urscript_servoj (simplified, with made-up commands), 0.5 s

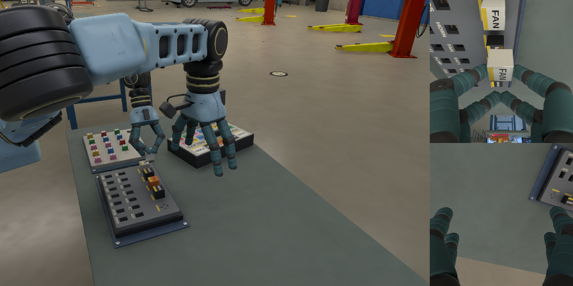R joints 26 121 -18 123 -61 84 110, 332 -397 273, 0 0 -100, 0 100 0, 112, tips 19 -66 131, 19 66 131, -19 66 131, -19 -66 131. L joints 107 15 -122 95 -51 42 39, 419 -58 110, -14 -42 -90, 95 -30 0, 22, tips 18 18 130, 19 -21 131, -19 -7 126, -19 6 127. Torso joints 710. Base. Camera -57 -840 599, 61 64 -46, 73 -68 2
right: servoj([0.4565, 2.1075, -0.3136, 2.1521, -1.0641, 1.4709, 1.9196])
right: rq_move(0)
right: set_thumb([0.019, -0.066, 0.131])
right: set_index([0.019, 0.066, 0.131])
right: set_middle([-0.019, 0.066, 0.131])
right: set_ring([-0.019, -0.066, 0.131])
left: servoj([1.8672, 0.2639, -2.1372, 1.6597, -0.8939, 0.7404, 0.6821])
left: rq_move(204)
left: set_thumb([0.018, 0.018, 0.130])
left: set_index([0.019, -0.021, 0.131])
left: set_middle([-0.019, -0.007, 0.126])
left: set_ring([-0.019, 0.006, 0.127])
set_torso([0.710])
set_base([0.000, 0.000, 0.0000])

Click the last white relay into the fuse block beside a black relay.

right: servoj([0.4563, 2.1072, -0.3122, 2.1528, -1.0631, 1.4709, 1.9207])
left: servoj([1.8418, -0.1237, -2.0838, 1.4683, -0.8930, 0.6765, 0.9143])
left: rq_move(238)
left: set_thumb([0.018, 0.007, 0.126])
left: set_index([0.019, -0.003, 0.125])
left: set_middle([-0.019, -0.002, 0.124])
left: set_ring([-0.019, 0.000, 0.124])
set_base([0.000, 0.000, -0.0001])
